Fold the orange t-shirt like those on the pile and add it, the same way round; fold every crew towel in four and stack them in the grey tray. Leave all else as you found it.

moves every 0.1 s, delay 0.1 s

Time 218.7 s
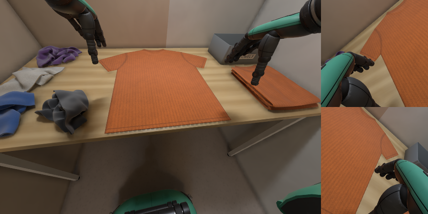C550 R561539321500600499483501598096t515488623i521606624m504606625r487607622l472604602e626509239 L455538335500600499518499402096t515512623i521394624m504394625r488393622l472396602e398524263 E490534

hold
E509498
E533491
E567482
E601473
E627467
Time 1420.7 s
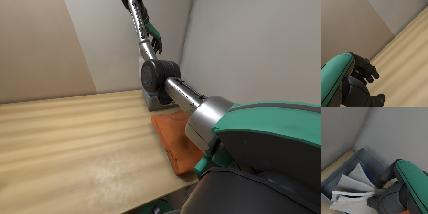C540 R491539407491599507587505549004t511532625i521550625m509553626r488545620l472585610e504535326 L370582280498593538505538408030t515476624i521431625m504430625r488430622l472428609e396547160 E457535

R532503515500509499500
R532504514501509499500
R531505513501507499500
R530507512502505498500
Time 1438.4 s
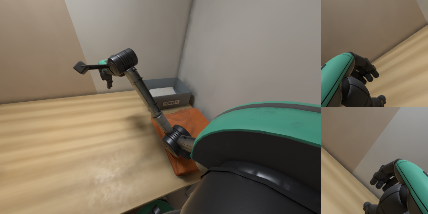C540 R444562357470592527443460572035t515522624i521572625m504572625r488573622l473575609e524592308 L361576291486594533537535414036t515479624i521428625m504427625r488427622l472425609e392548172 E457535

R481503486503482503500 L497498504500497500500
R481503486503482503500 L497497504500497500500
R480503487503482503500 L498497504500497500500
R481503488503482503500 L498497503499497500500
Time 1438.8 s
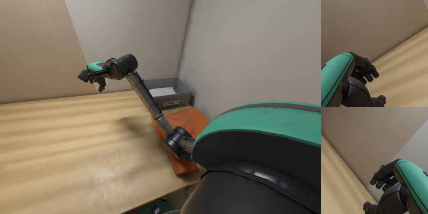C540 R436563350460589522428455552035t515522624i521572625m504572625r488573622l473575609e526593307 L359575293485594532541535416036t515479624i521428625m504427625r488427622l472425609e392549174 E457535

R482503489503483503500 L498497503499497500500
R483503489502485503500 L498498503500497500500
R484503490502486502500 L498499503500497500500
R486503491502487502500 L497498502500497500500
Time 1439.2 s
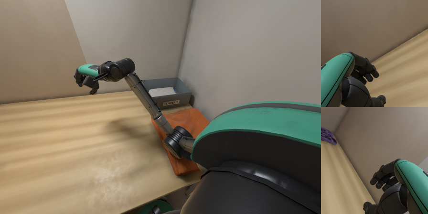C540 R428564345453587515419451533035t515522624i521572625m504572625r488573622l473575609e526593307 L358574294484594531545535418036t515479624i521428625m504427625r488427622l472425609e391549176 E457535

R488503493502489502500 L498498502500498500500
R489502494502491502500 L499498502500498500500
R490502495501492501500 L500499502
R492502496501493501500 L499499501500499500500
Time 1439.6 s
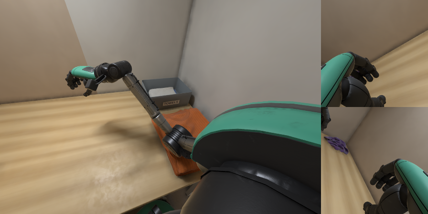C540 R423565342449585510417448519035t515522624i521572625m504572625r488573622l473575609e526592308 L358574295483594530548534419036t515479624i521428625m504427625r488427622l472425609e391549177 E457535

R493501497501494501500 L499499501
R495501497501495501500 L499499501500499500500
R497500498
R498500499500498500500
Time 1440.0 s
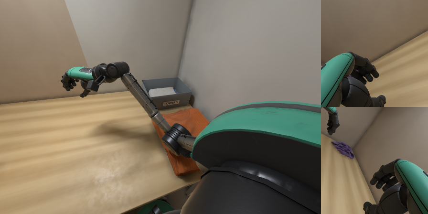C540 R420566341448585507416447511035t515522624i521572625m504572625r488573622l473575609e524591309 L357573296483594530549534420036t515479624i521428625m504427625r488427622l472425609e391549178 E457535

R499500499
hold
hold
hold
B501502499
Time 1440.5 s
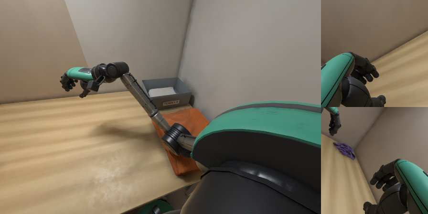C540 R420566341448585506416447510035t515522624i521572625m504572625r488573622l473575609e524590309 L357573296483594530549534420036t515479624i521428625m504427625r488427622l472425609e391549178 E457535

B502507498
B505516495
B507525493
B510534490
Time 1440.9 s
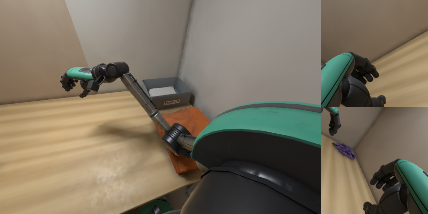C541 R420566340447585506416447510035t515522624i521572625m504572625r488573622l473575609e523590308 L357573295482594529548534420036t515479624i521428625m504427625r488427622l472425609e390549178 E457535

B512542488
B515549485
B517555484
B519560482
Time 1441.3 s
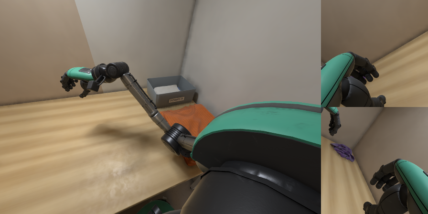C540 R420566341447585506416447510035t515522624i521572625m504572625r488573622l473575609e526591310 L357573296483594530549534420036t515479624i521428625m504427625r488427622l472425609e393549179 E457535

B520564481
B521568479
B522570479
B522571479
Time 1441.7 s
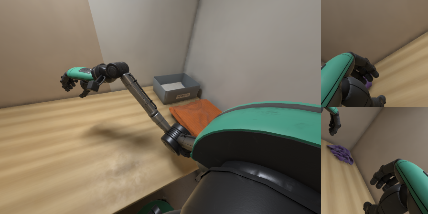C540 R420566341447585506416447510035t515522624i521572625m504572625r488573622l473575609e527590311 L357573295483594530549534420036t515479624i521428625m504427625r488427622l472425609e394549179 E457535

B522571479
B521570479
B521567480
B519563482
